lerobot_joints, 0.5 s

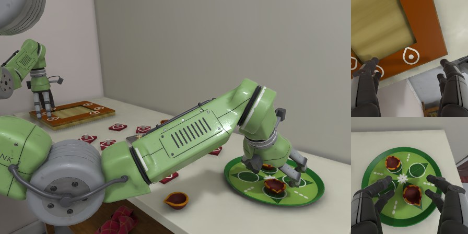R joints 38 -28 67 74 46 -91 90, 520 -438 56, 64 -10 -76, -16 -99 0, 72, tips 18 -44 147, 18 44 146, -18 44 147, -18 -43 147. L joints 38 10 62 39 127 141 142, 482 509 67, 4 1 -100, -58 -81 -3, 126, tips 18 74 147, 18 -74 147, -18 -74 147, -18 74 147. Torso joints 616. Base. Camera -45 -538 360, 78 54 -31, 56 -83 -1
{"right_j1.pos": 37.8, "right_j2.pos": -27.8, "right_j3.pos": 66.6, "right_j4.pos": 73.6, "right_j5.pos": 45.5, "right_j6.pos": -91.0, "right_j7.pos": 89.9, "right_grip.pos": 57, "right_thumb_x.pos": 18.4, "right_thumb_y.pos": -44.0, "right_thumb_z.pos": 146.7, "right_index_x.pos": 18.4, "right_index_y.pos": 44.3, "right_index_z.pos": 146.4, "right_middle_x.pos": -18.4, "right_middle_y.pos": 43.6, "right_middle_z.pos": 146.6, "right_ring_x.pos": -18.4, "right_ring_y.pos": -43.4, "right_ring_z.pos": 146.8, "left_j1.pos": 38.5, "left_j2.pos": 10.0, "left_j3.pos": 62.4, "left_j4.pos": 39.2, "left_j5.pos": 126.8, "left_j6.pos": 140.9, "left_j7.pos": 141.9, "left_grip.pos": 100, "left_thumb_x.pos": 18.4, "left_thumb_y.pos": 74.0, "left_thumb_z.pos": 146.6, "left_index_x.pos": 18.4, "left_index_y.pos": -74.1, "left_index_z.pos": 146.5, "left_middle_x.pos": -18.4, "left_middle_y.pos": -74.1, "left_middle_z.pos": 146.5, "left_ring_x.pos": -18.4, "left_ring_y.pos": 74.1, "left_ring_z.pos": 146.5, "t1.pos": 616.4, "forward.pos": 0.0, "left.pos": 0.0, "turn_left.pos": 0.0}

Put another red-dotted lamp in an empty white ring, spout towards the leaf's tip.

{"right_j1.pos": 23.5, "right_j2.pos": -24.8, "right_j3.pos": 70.9, "right_j4.pos": 70.4, "right_j5.pos": 43.0, "right_j6.pos": -95.3, "right_j7.pos": 98.4, "right_grip.pos": 57, "right_thumb_x.pos": 18.4, "right_thumb_y.pos": -44.3, "right_thumb_z.pos": 146.7, "right_index_x.pos": 18.4, "right_index_y.pos": 44.4, "right_index_z.pos": 146.3, "right_middle_x.pos": -18.4, "right_middle_y.pos": 43.9, "right_middle_z.pos": 146.6, "right_ring_x.pos": -18.4, "right_ring_y.pos": -43.2, "right_ring_z.pos": 146.4, "left_j1.pos": 38.5, "left_j2.pos": 10.0, "left_j3.pos": 62.4, "left_j4.pos": 39.2, "left_j5.pos": 126.8, "left_j6.pos": 140.9, "left_j7.pos": 141.9, "left_grip.pos": 100, "left_thumb_x.pos": 18.4, "left_thumb_y.pos": 74.0, "left_thumb_z.pos": 146.6, "left_index_x.pos": 18.4, "left_index_y.pos": -74.1, "left_index_z.pos": 146.5, "left_middle_x.pos": -18.4, "left_middle_y.pos": -74.1, "left_middle_z.pos": 146.5, "left_ring_x.pos": -18.4, "left_ring_y.pos": 74.1, "left_ring_z.pos": 146.5, "t1.pos": 616.3, "forward.pos": 0.1, "left.pos": 0.1, "turn_left.pos": 0.0}
